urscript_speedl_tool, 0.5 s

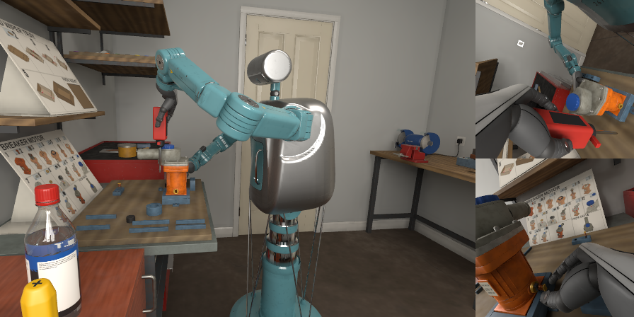R -238 326 1123, 11 46 -88, -99 1 -13, 7, tips 15 31 125, 15 63 125, 6 44 74. L -252 68 937, -41 91 4, -3 3 -100, 36, tips 16 -21 124, 22 -72 125, 5 -71 126. Base. Camera 392, 1 19 98, 100 -3 0

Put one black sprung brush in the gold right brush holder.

speedl(in_tool([-0.004, -0.001, -0.006, 0.00, 0.00, 0.00]), a=5) # right
rq_move(254) # right
set_thumb([0.000, 0.012, 0.000]) # right
set_index([0.002, -0.011, 0.000]) # right
set_middle([0.000, 0.000, 0.000]) # right
speedl(in_tool([0.000, 0.000, 0.000, 0.00, 0.00, 0.00]), a=5) # left
rq_move(199) # left
set_thumb([0.000, 0.000, 0.000]) # left
set_index([0.000, 0.000, 0.000]) # left
set_middle([0.000, 0.000, 0.000]) # left
set_base([0.000, 0.000, 0.000])
